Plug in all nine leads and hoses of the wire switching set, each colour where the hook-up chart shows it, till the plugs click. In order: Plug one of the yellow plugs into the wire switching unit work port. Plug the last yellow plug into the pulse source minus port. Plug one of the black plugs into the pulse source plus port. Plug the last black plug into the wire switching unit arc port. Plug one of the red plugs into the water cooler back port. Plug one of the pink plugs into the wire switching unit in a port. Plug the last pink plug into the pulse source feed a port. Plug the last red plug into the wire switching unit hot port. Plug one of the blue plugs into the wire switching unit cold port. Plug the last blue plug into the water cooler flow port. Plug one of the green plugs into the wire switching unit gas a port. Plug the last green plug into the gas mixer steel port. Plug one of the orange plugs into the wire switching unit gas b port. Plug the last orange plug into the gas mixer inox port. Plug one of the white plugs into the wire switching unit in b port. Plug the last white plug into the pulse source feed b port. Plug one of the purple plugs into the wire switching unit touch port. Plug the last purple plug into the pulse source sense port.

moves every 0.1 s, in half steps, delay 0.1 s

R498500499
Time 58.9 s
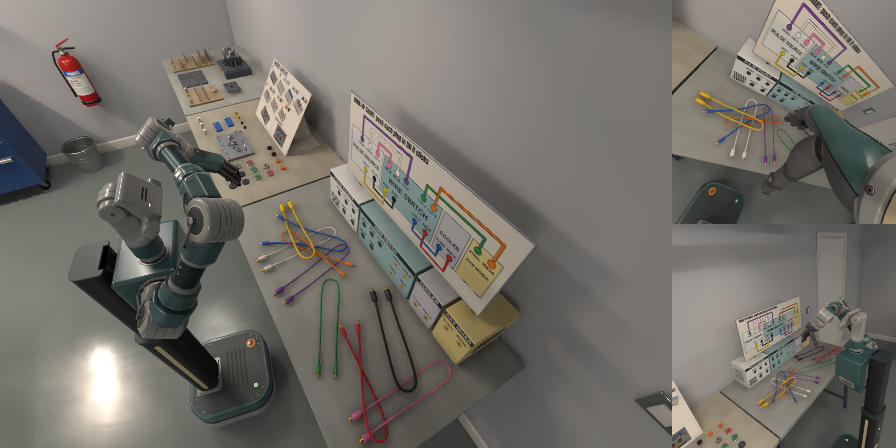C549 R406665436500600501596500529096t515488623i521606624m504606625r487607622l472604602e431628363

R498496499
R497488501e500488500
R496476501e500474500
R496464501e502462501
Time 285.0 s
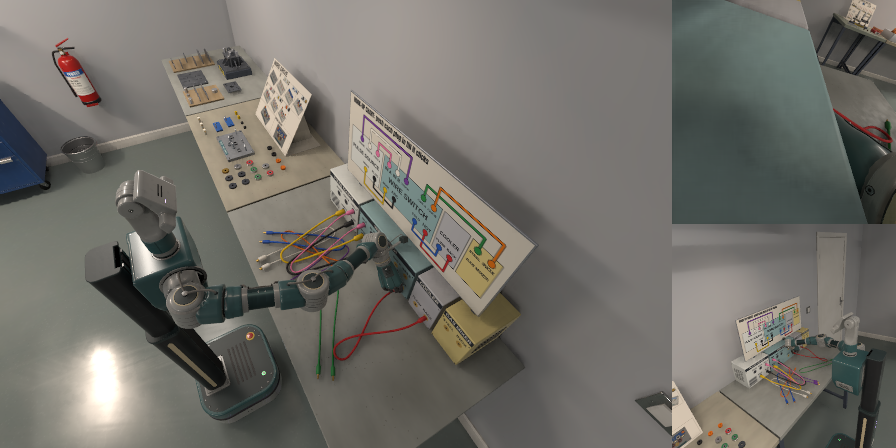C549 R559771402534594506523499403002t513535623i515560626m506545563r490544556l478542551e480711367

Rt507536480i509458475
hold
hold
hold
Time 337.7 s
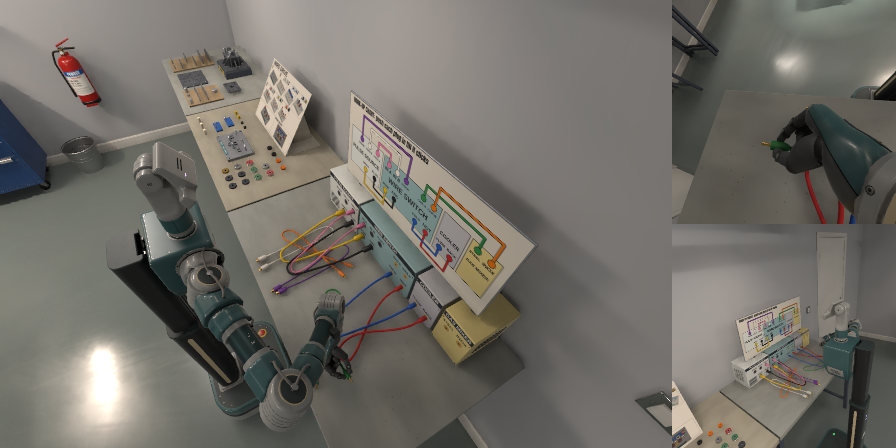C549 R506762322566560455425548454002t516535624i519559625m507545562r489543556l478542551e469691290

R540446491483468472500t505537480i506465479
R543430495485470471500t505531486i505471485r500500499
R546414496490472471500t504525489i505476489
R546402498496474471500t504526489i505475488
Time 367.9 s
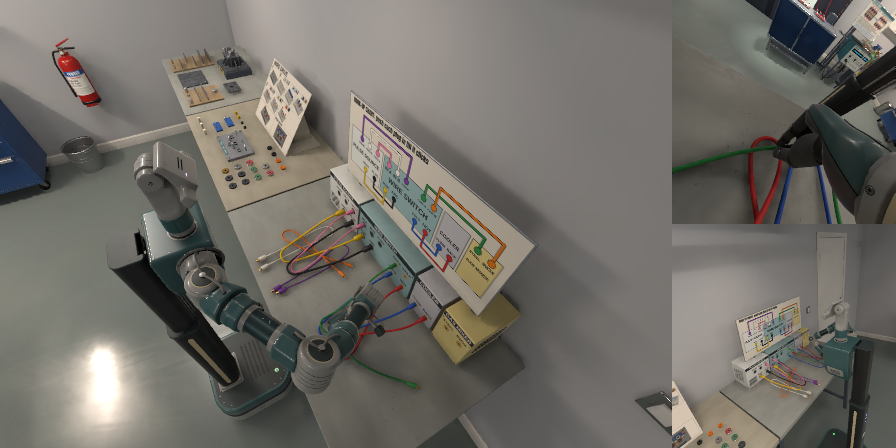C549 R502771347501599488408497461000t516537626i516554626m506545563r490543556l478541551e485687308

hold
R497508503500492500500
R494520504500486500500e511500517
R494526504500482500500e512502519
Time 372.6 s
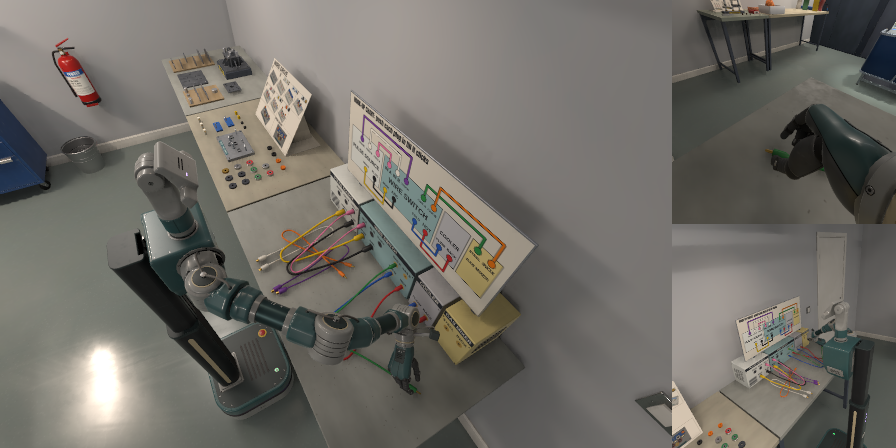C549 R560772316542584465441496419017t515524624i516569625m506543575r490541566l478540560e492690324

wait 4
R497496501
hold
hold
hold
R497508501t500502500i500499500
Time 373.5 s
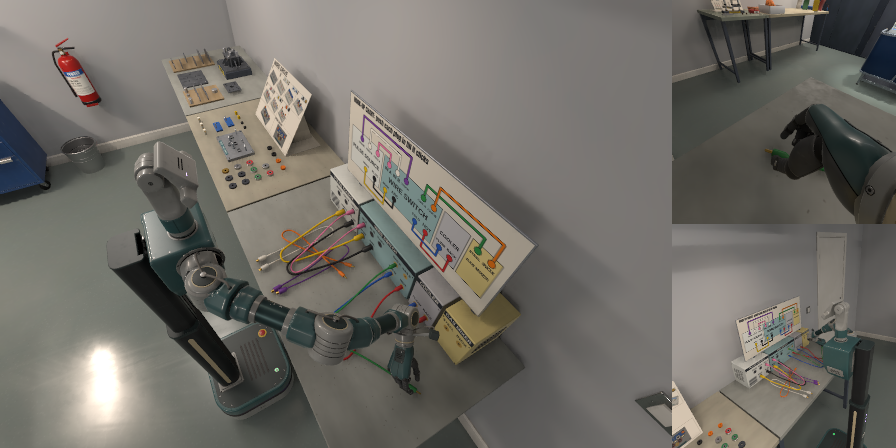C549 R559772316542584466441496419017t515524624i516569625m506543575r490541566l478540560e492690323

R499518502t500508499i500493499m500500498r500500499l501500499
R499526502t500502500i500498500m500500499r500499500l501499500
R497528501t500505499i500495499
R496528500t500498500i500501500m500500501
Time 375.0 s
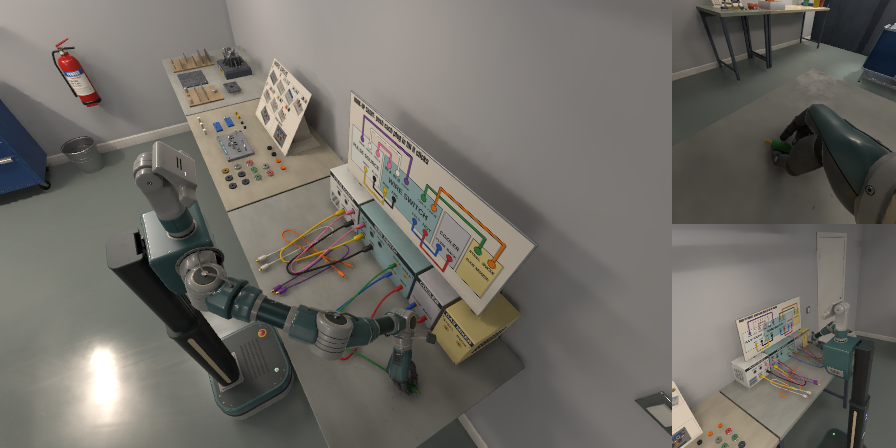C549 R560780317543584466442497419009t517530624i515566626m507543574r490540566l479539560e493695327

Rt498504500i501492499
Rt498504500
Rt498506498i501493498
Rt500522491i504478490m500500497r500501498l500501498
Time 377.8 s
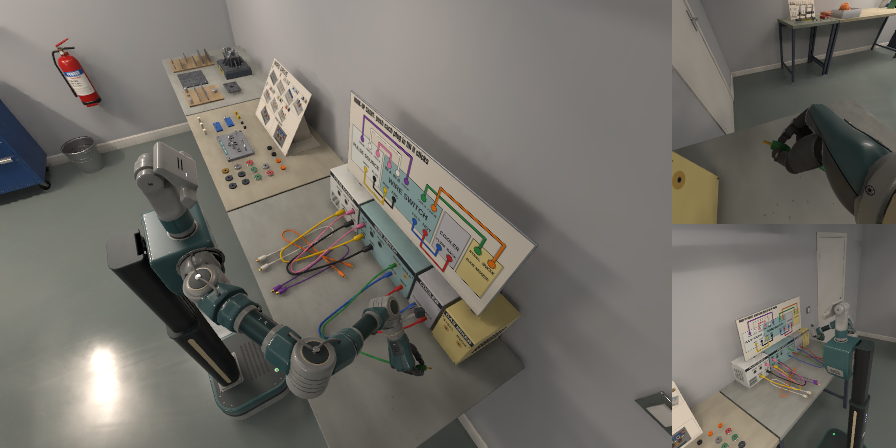C549 R562753325562578493490500401002t518534624i516559625m507545562r490543555l478542551e482681304

R504476534501458503500
R504480536500458504500
R506484536500458506500
R514492542497458507500
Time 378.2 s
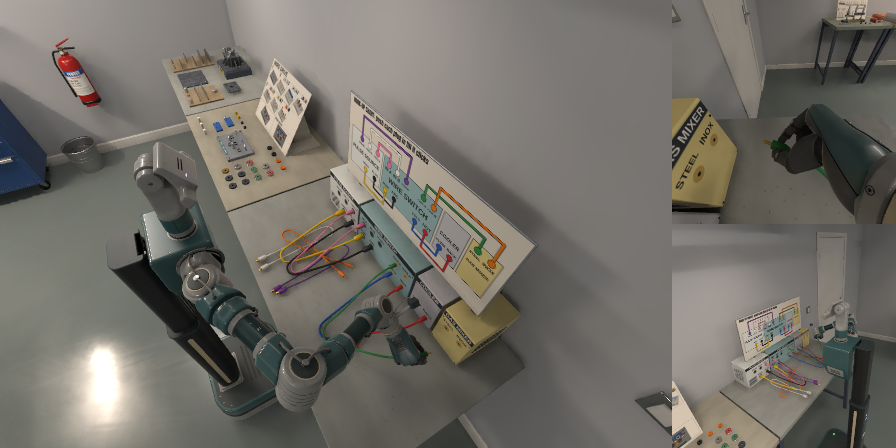C549 R564748332559580512520500402002t518534624i517559625m507545562r490543555l478542551e477680298

R527502548496460509500
R546514554497470507500
R561520553498480506500t501520492i503480492
R558516545499488502500t501524490i503477490
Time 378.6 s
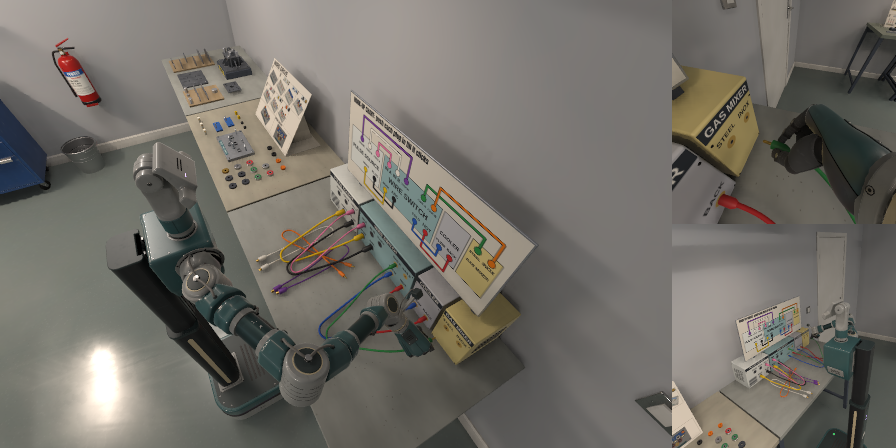C549 R571750343549584524544500410002t518534624i517559625m507545562r490543555l478542551e479680300

R542508531t501528488i503473487
R518502513t502532485i503469484
R505498504t502531485
Rt502524490i503477490r500501499
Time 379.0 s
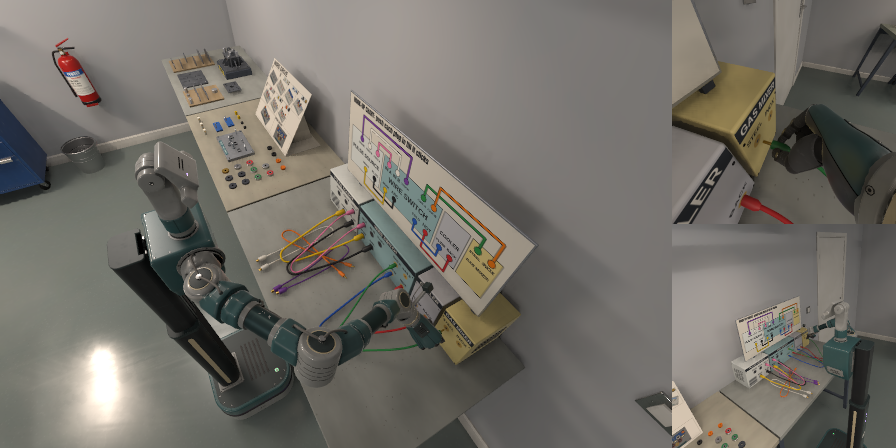C549 R580752349548584526548500412002t518535624i516558625m507545562r490543555l478542551e486680309

Rt501518494i503483494m500501500
hold
Ri503482493r500500501
hold
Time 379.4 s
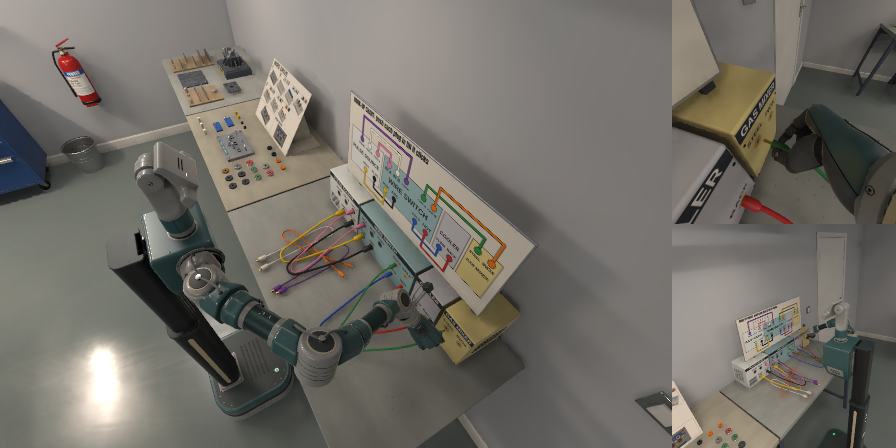C549 R580752349548584526547500412002t519535624i516559626m507545562r490544555l478542551e486680310

hold
hold
hold
hold
R499496502498496506500
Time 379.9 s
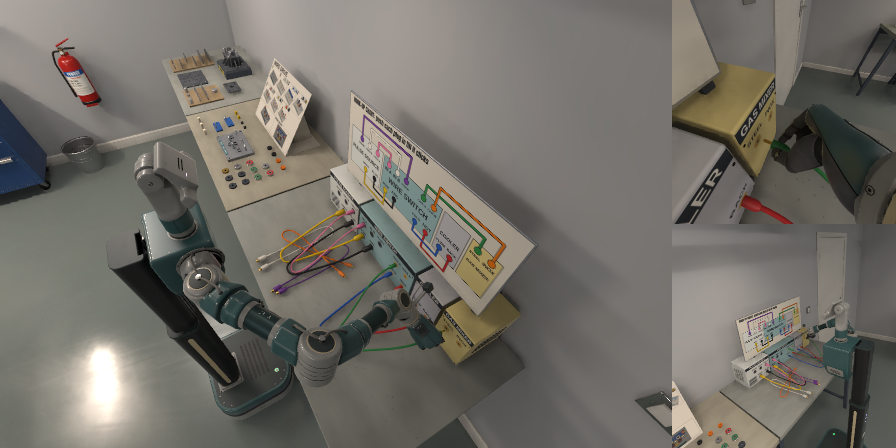C549 R580752349548584526547500412003t519535624i516559625m507546562r490543556l478542551e486680310

R502496505495490509500
R504494506494488511500
R500496504495490509500
R499496502496494505500
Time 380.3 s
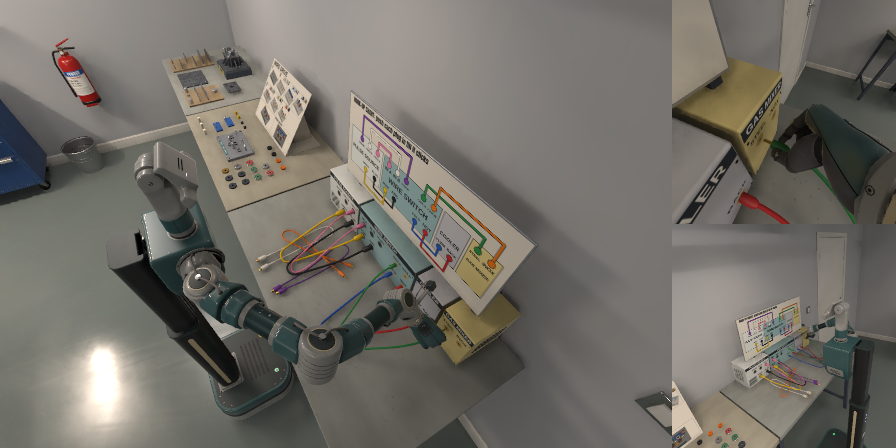C549 R581752349541587526553500415003t519535624i516559625m507546562r490543556l478542551e486680311

R497498501t499518493
hold
hold
hold
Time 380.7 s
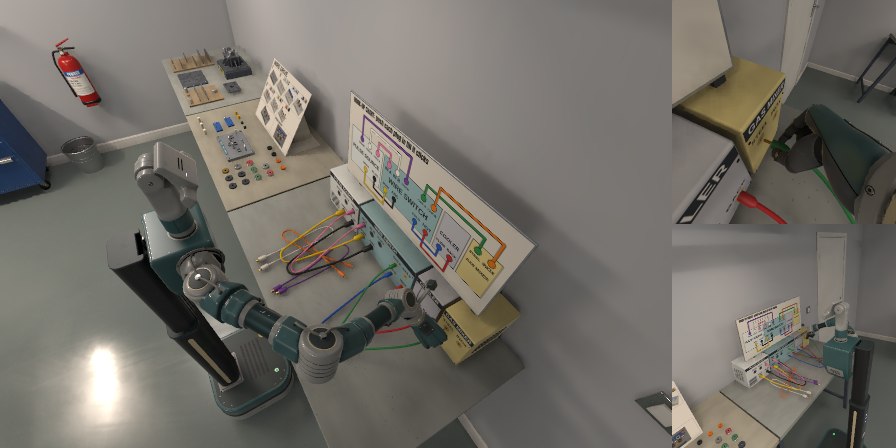C549 R581752349539588525554500416003t518535624i516559625m507546562r490543556l478542551e487679311

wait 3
R497498501
R499500504
R502500505
R506498507
R506498507
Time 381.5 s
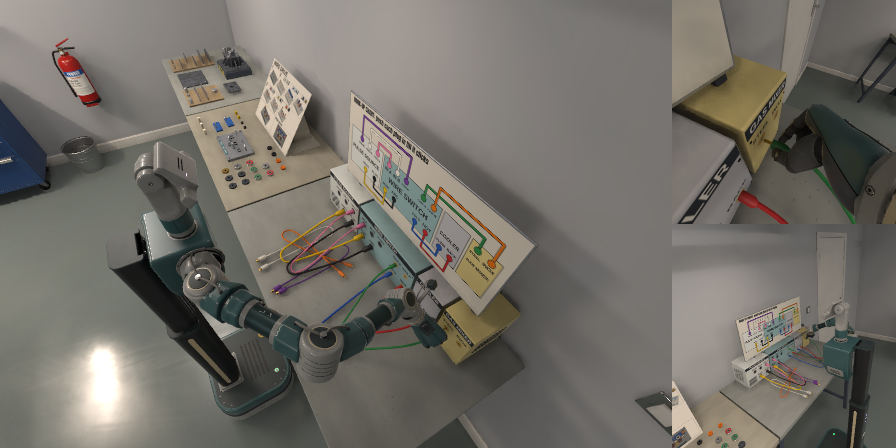C549 R581752350539588525554500416003t518535624i516559625m507546562r490543556l478542551e487679312

R506498507500502500500
R505496508500504500500
R504496508500504500500
R502498507t499522491i504477490
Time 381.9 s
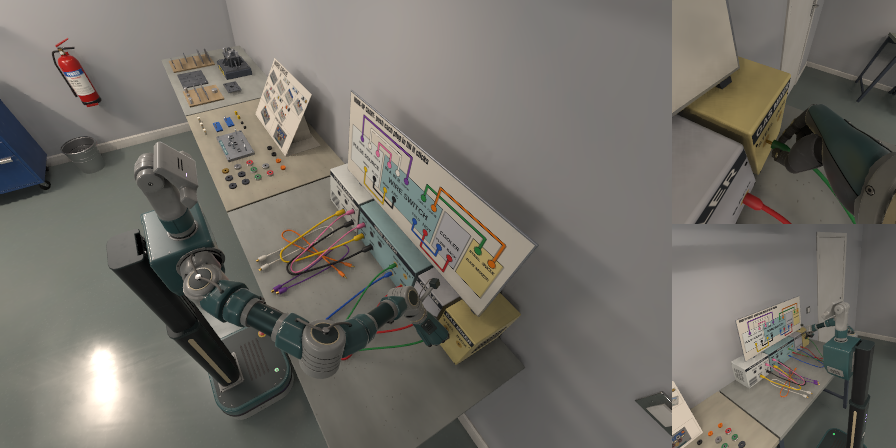C549 R583752351540588525553500415003t518535624i516559625m507546562r490543556l478542551e488680314

Rt500525489i505474488
Rt501529487i505470485
Rt502532484i504466481
Rt503535481i507464479
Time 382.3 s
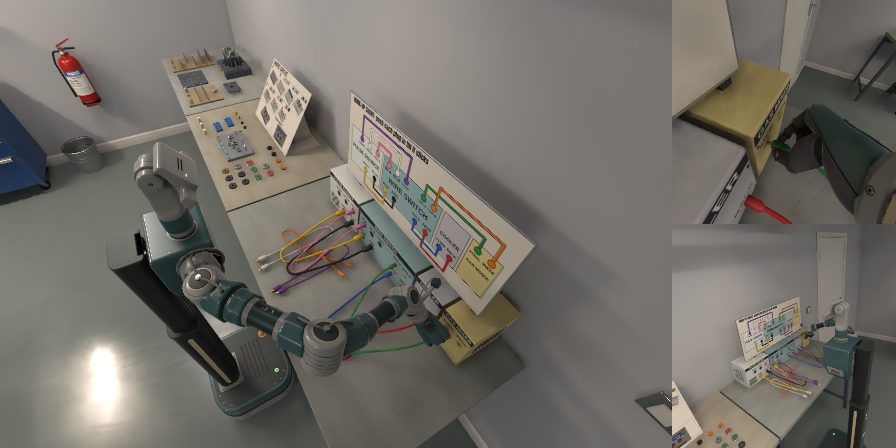C549 R584752351540589524552500415002t517535624i516559626m507546562r490543556l478542551e489680315

Rt503537480i508462477
hold
hold
R502498507500502500500
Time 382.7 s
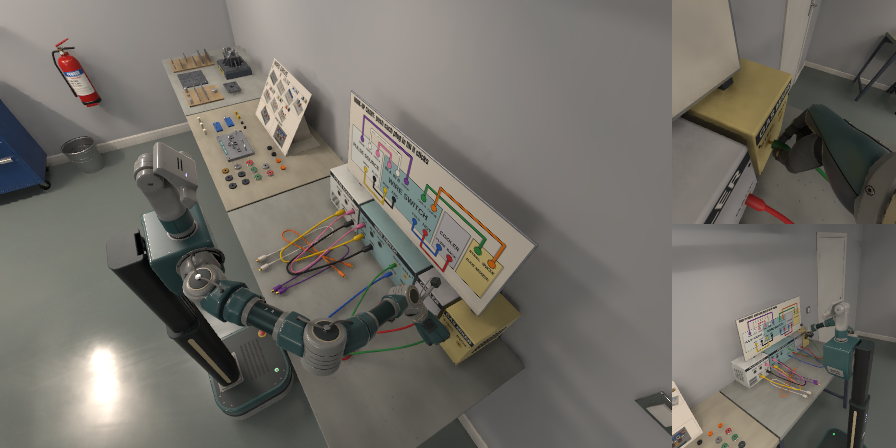C549 R583752351540588524552500415001t517536624i516559625m507546562r490543556l478542551e489680315

R505498510500506500500
R506498513500508500500
R507496515501508498500
R509498516501506498500
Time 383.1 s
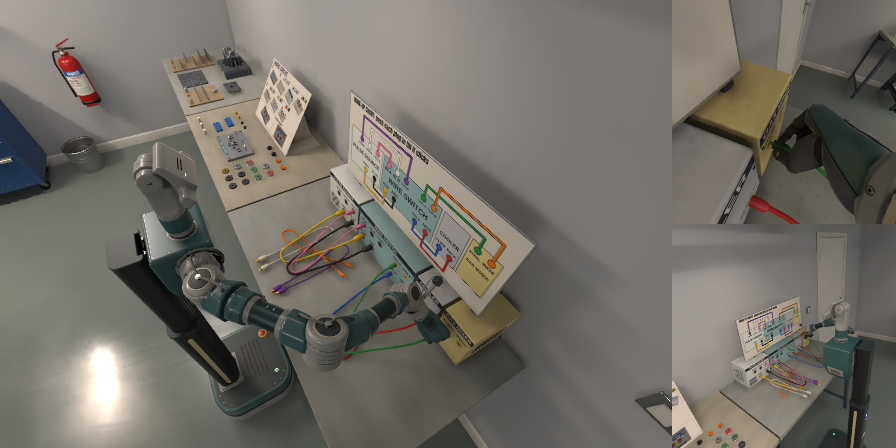C549 R584752352541589522548500412001t517536624i516559625m507546562r490543556l478542551e490680318

R511498517500506500500
R510498519500504500500
R511498517
Rt507535481
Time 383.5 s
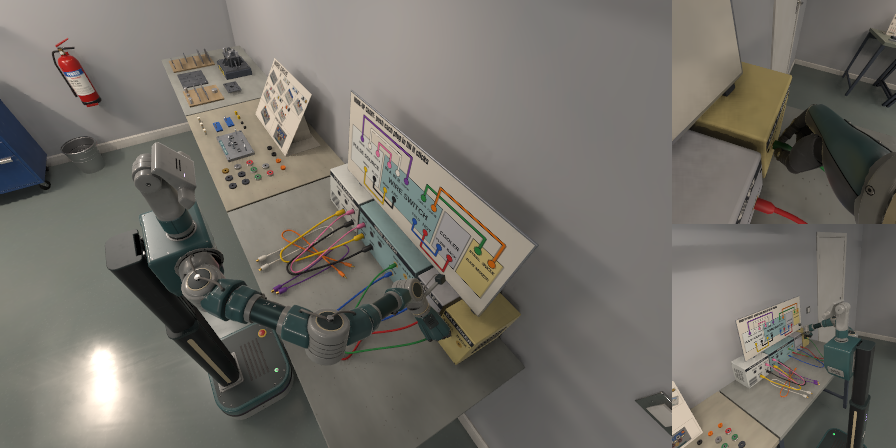C549 R586752353542589520543500410001t515537623i516560626m507546562r490543556l478542551e492680321

hold
hold
hold
R498498506503498499500t504521492i505476490
R494496498t500502499i500498499
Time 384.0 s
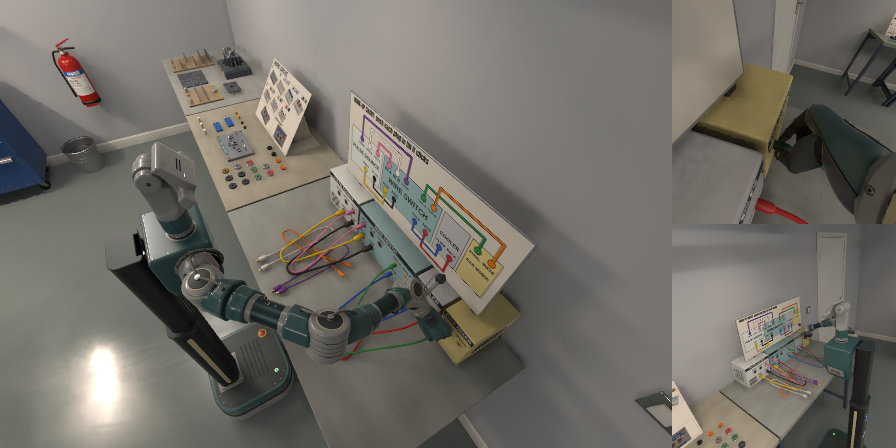C549 R586752353542589520543500410001t515537623i515560626m507546562r490543556l478542551e492680322

Rt500499500i500501500
R495496502t500499500i500501500
Rt500498500i500501500
R494494500t500497500i500501500
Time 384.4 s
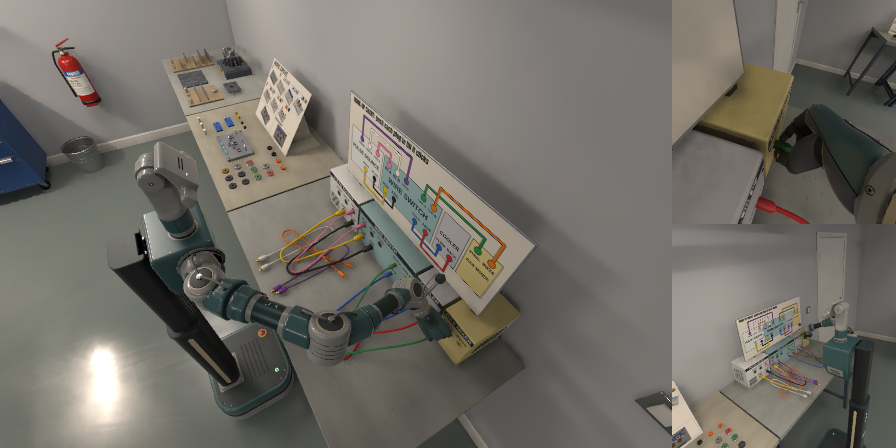C549 R586752353542588521544500410004t515535624i515564626m507546562r490543556l478542551e491680320

R484480496t500491500i500506499m500500502r500499502l500499501
R468464494500502500500t500496500i500502499r500500503l500500503
R438450500498508499500t500493501i500505500m500499505r500498505l500499504
R412446512499514497500t500495501i500502500m499500506r500499503l501498506
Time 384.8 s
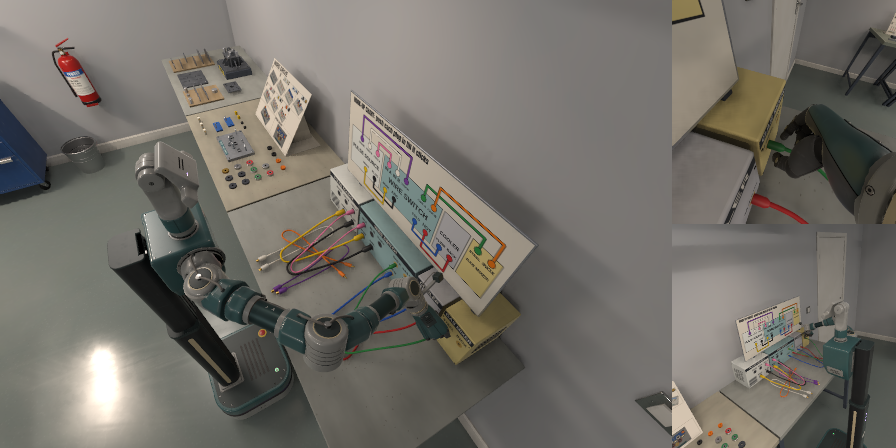C549 R581747352542588520543500410013t515529624i515568625m507546564r490543558l478542553e490678317

R393452530501524498500m499500506r500497504
R384466548501532498500r500498504l500500502
R386478566499536497500m500500502l500500502e518484537
R390486578498538499500m500500502r500500502e530484562
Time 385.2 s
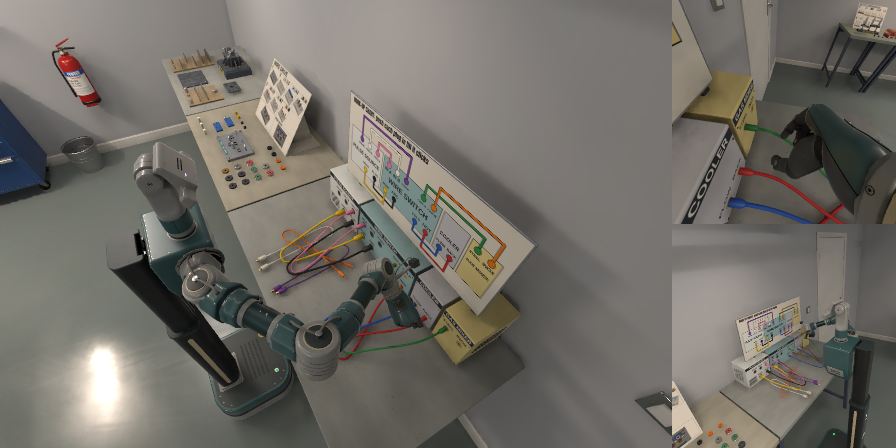C549 R559738359547587512526500403018t515524624i515570625m506545570r490540564l478540558e486675311

R395490587498540499500r500501502e536488582
R401494593498540499500m500500502l501499501e537488601
R405496599498538499500e532468625
R409498605498538499500e522454641
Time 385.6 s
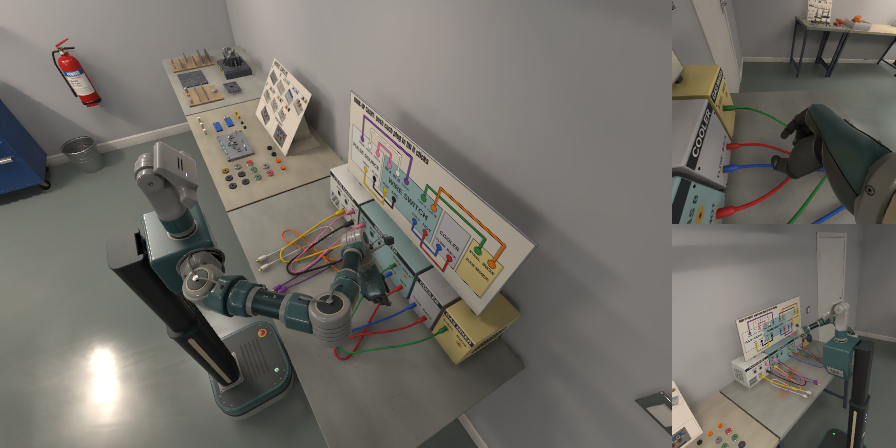C549 R538736377550587498498499400018t515524625i515570625m506545572r490540566l479539560e493671327

R412500608499540497500m500499501e510458649
R416504610498542499500e498470649
R421510609498542499500m500499501e488488645
R423516610498544499500e478500645
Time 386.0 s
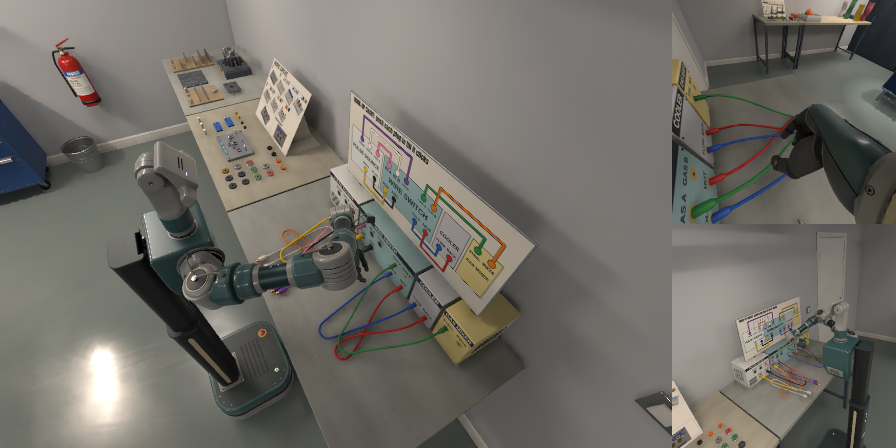C549 R521736398549586482469498405018t515524625i515570625m506544573r490540566l479539560e496663357

R426528607497548497500m500500501e473526635
R435542599497550497500e473556618
R449572579498548499500e476580593
R464596557500542500500
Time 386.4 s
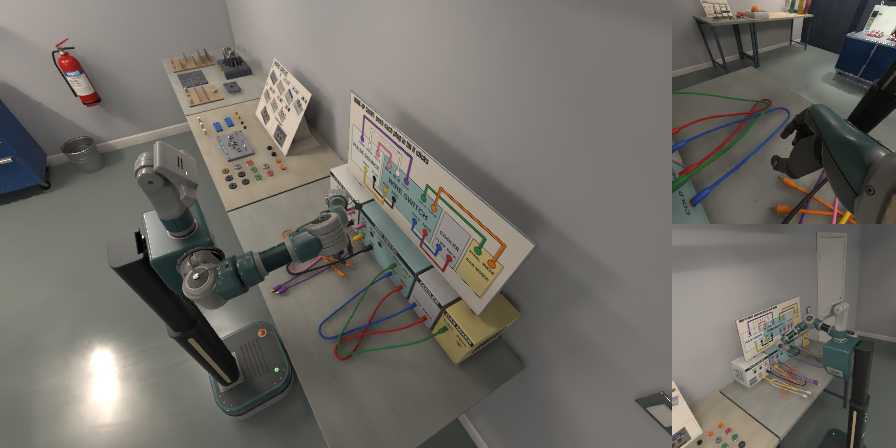C549 R507743419541584464439496421018t515524625i515570625m506543574r490540566l479539560e491667385

R477610532500526500500
R488610515e483594528
R494590504
R496562500
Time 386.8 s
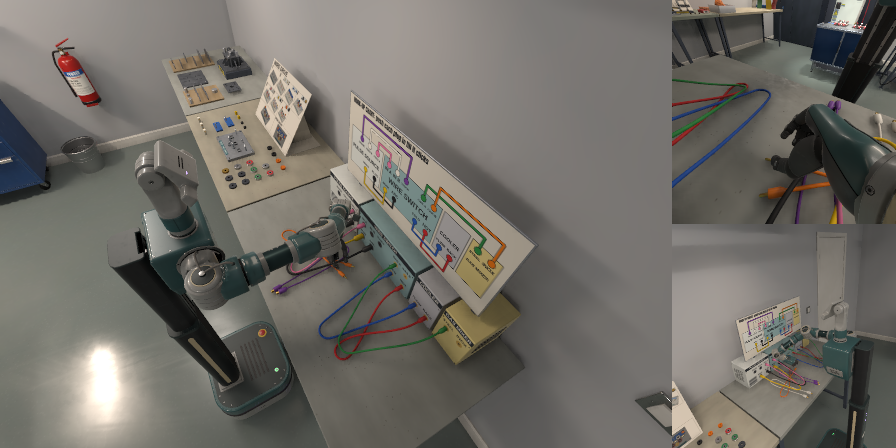C549 R503766424534584458427495432018t515524625i515570625m506543574r490540566l479539560e487687397

R496532500
R496512500
hold
hold
R499514502500494500500t500502500i500499500
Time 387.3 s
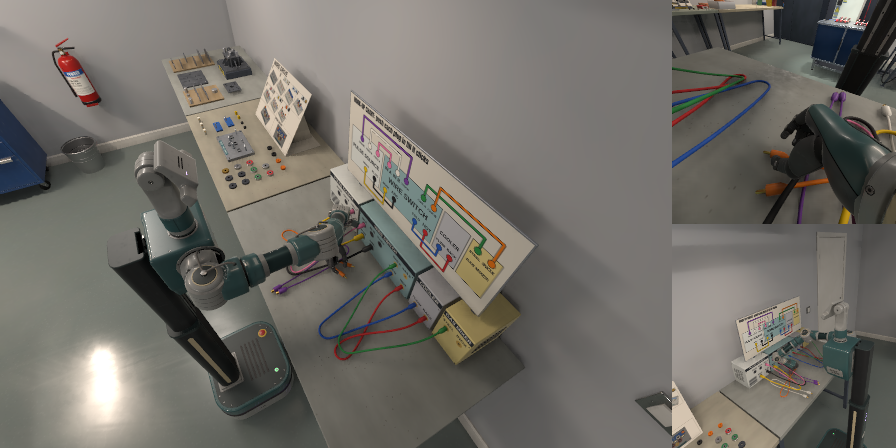C549 R503772424535584458427496431018t515524625i515570625m506543574r490540566l479539560e485693398

R501528503500490500500t501508498i501492498m500500499r500500499l500500499
R499534502500492500500t500503500i500498500m499500500r500499500l500500499
R498532499t500505499i500495499m500500499r500500499e493540502
R496530499t501512497i501489497m500500497r500501498l500501498e493540497
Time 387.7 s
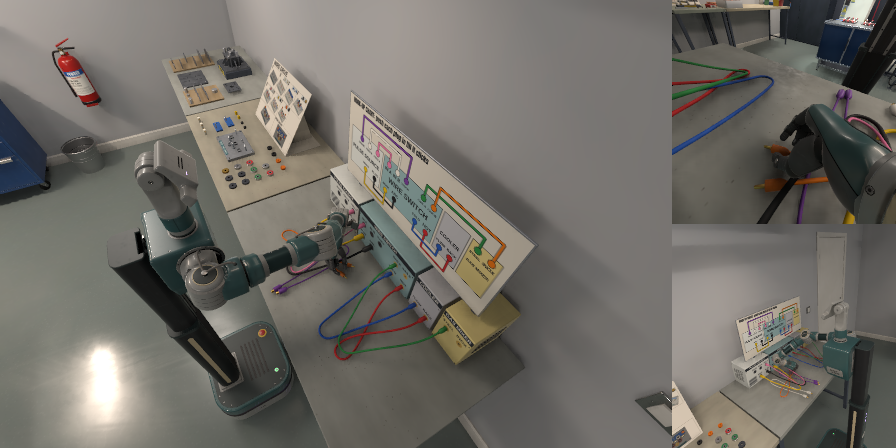C549 R504776425537584460431496428010t515529624i516565624m506543574r490540566l479539559e484696400

R496526499t500501500i500499500m500500501r500501500l500500501e492534499
R497514501t499494501i499505501r500500501
Rt498491502i499506502m500500502
Rt497489502i499505501
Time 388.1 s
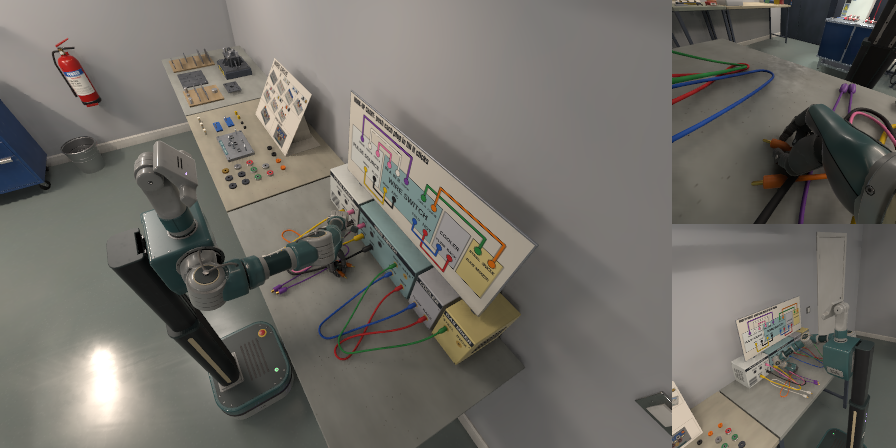C549 R504781425537584460431496428004t518534622i516564624m506543574r490540565l479539559e483702399

Rt496489503i499505502
Rt495488502
R497508497t495488502i499505501
R497508497t495490502i499503501
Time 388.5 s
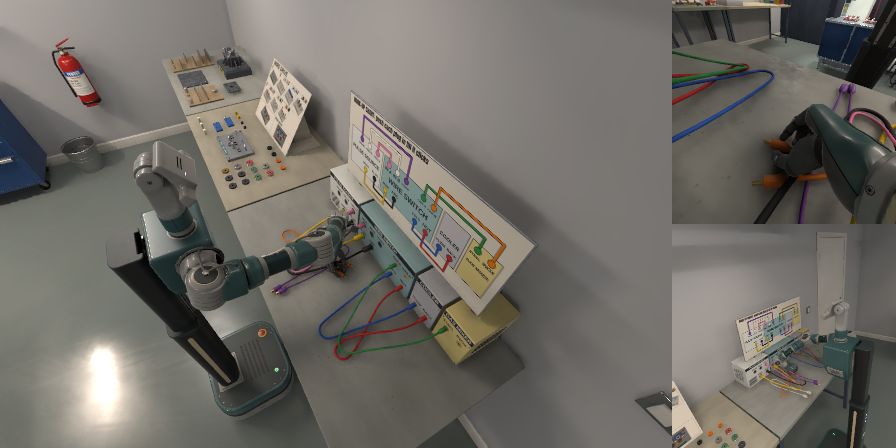C549 R504780425537584460431496428009t518531624i516565626m506543574r490540566l479539559e483702399

R498508499t497500501i500495500
R498508499t497502501
Rt497503500i500492499
Rt497504500i500492499
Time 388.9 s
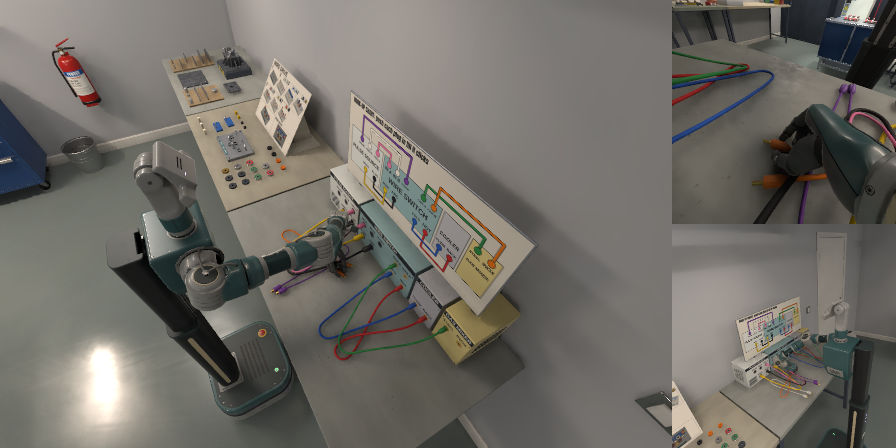C549 R504780425537584460431496428007t518531624i516563626m506543574r490540566l479539560e483702399

Rt497504500
Rt497500500i500498500
Rt499518494i503482493m500500498r500500499l500500498
Rt501533486i507468484m500500497r500500497l501500497
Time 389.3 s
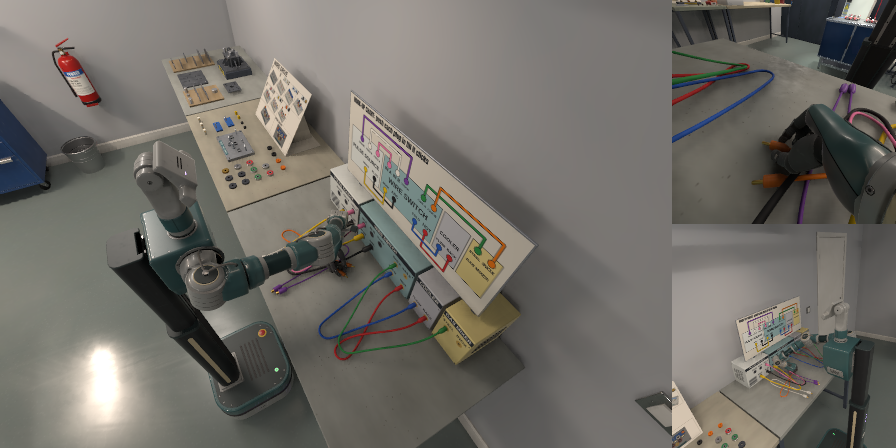C549 R504780425537584460431497428005t518532625i515560626m506543574r490540566l479539560e483702399

Rt503541478i509460476m500500497
Rm500500497r500500497l501501497
Rm500500497r500500497
Rt502539479m500500497l500500498
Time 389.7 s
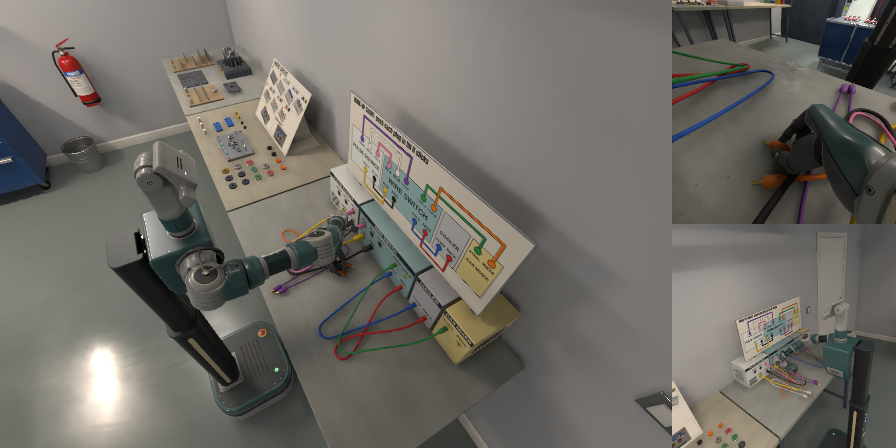C549 R504780425537584460431496428001t519534624i516558625m506544570r490540562l479540556e483702399

R499504497m500500497r500500497l500500498
R499498497
R499496497i509460476m500500497r500501497l500501498
hold
Rt503539479m500500497r500501498l500501498
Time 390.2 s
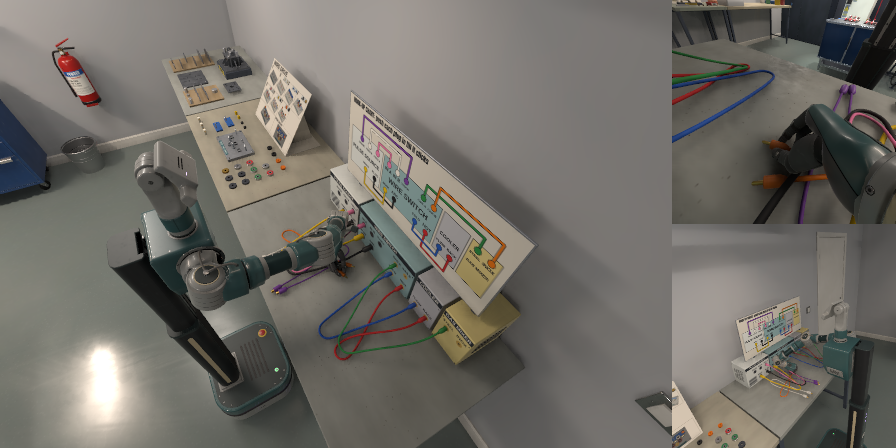C549 R504780425537584460431496428001t518535624i516559626m506544567r490540559l479540554e483702399

Rt502536482i508462479m500500497l500501498
Rt500529487i506469485r499501498
Rt499521492i504476490m500501498l500501498
Rt499519493i504478491
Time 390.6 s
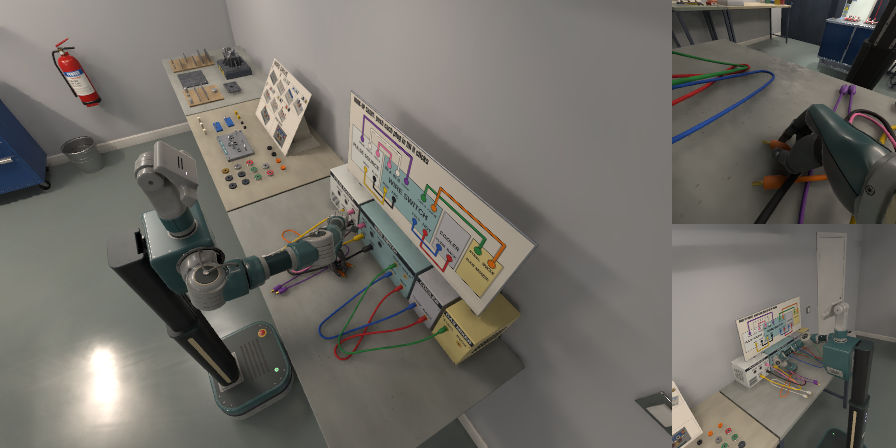C549 R504780425537584460431496428001t518535624i516559626m506544563r490541557l478542552e483701398

R498500499r500502499
hold
hold
R511490481499492491500
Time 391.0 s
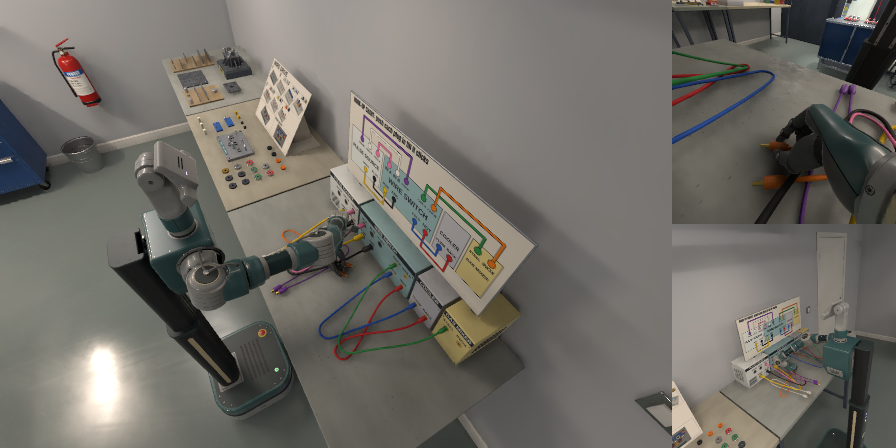C549 R504780425537584460431496428003t516534624i520558626m506545562r490543555l478542550e483701398

R527478461497484484500
R536462449496480475500t502523492i500477490l500499501
R536454449495480468500
R529442456491482462500t502522492i501478491
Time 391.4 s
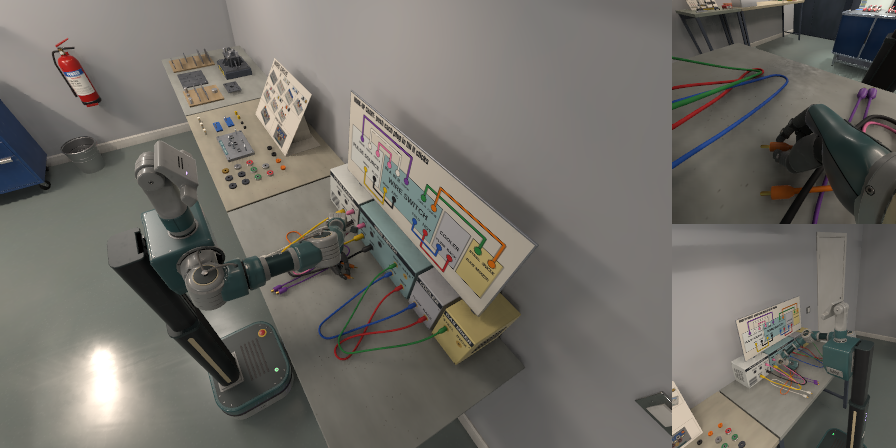C549 R509776418549579463438502422003t515533625i519558626m506545562r490544555l478542550e488695393

R522436465489486460500t502524491i504477490
R514428475490486458500t503528489i505473488m500500501
R509422482490486458500t504532486i506470485
R502418488489484460500t505535484i507466482
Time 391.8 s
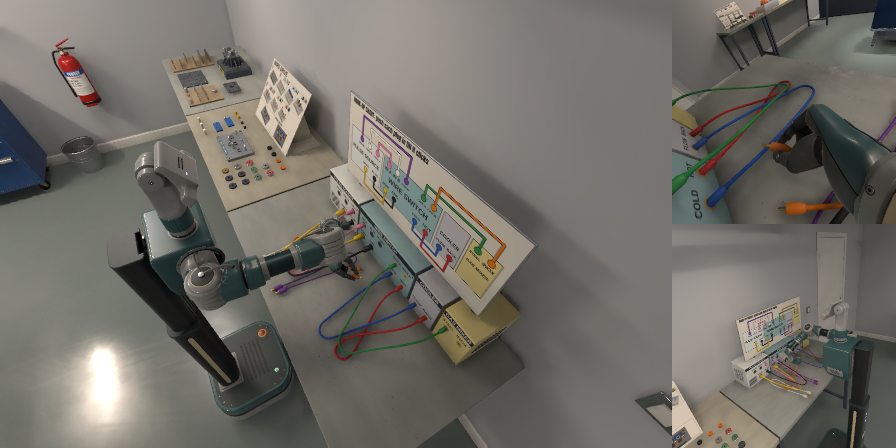C549 R516762410573559466450513414003t515533625i516558626m506545562r490544555l478541551e491683388

R496416492489482460500t505539481i507463479
R491414496491480460500t506542477i509461475
R490412498493480463500
R488408498493478463500e481436510
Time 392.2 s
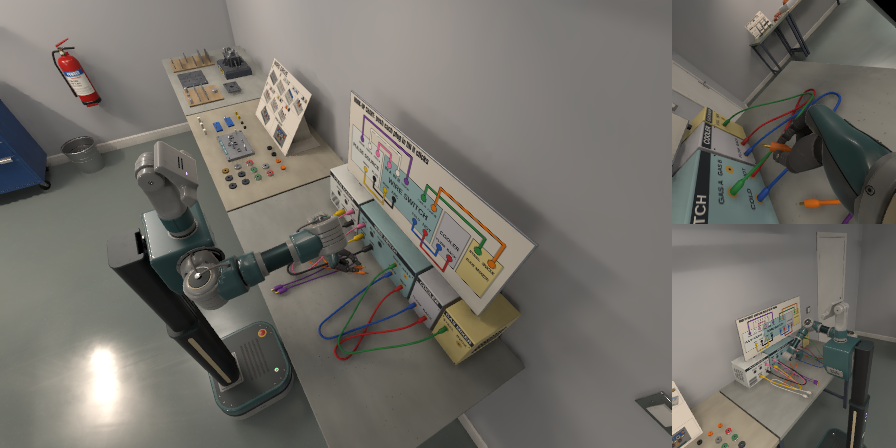C549 R517743409591532475467519408002t515533625i516557626m507545563r490544555l478541551e490671389

R488404498495476462500e473426515
R487396501496476464500e464414516
R484392503497476469500e458410510
R484390503499476474500e456410496
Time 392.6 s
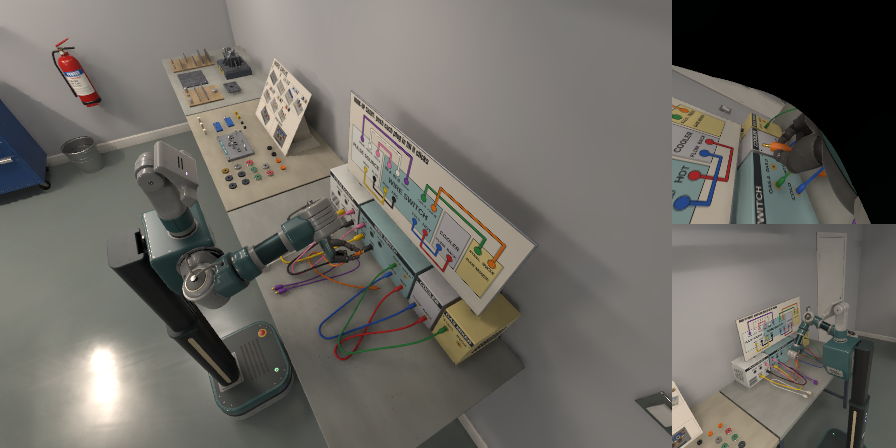C549 R515722409599506491489522403002t515534624i516557626m507545563r490544555l478541551e485655391

R485390501500476478500e458412480
R485388501503474482500e460412466
R485388501503474486500
R487386501504474489500
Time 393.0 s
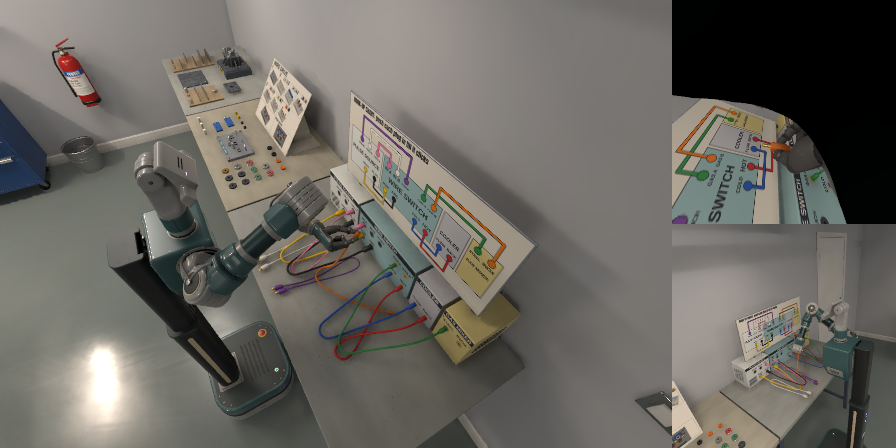C549 R512698410599490510512522403002t515534624i516557626m507545563r490544555l478541551e475636387

R487386501504474489500
R487386501504472491500
R487386500505472491500
R488386498505472491500e442442397
